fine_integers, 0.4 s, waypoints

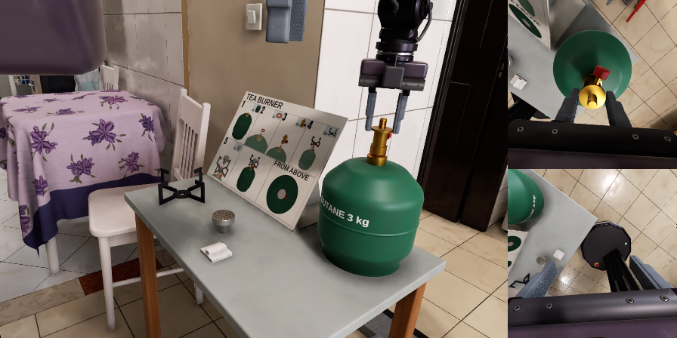R 323 -81 452, 0 0 -100, -56 -83 0, 110. L 620 91 289, 0 0 -100, 81 -59 0, 39. Camera 147 -447 450, 34 87 -36, 94 -35 4
32276,-8081,45214,-30013,9220,73,11000,62007,9100,28900,-28008,-14196,-19,3926

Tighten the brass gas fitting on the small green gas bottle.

32250,-8104,45229,-30018,9224,56,11000,61915,9066,28934,-27433,-15255,-8,5462
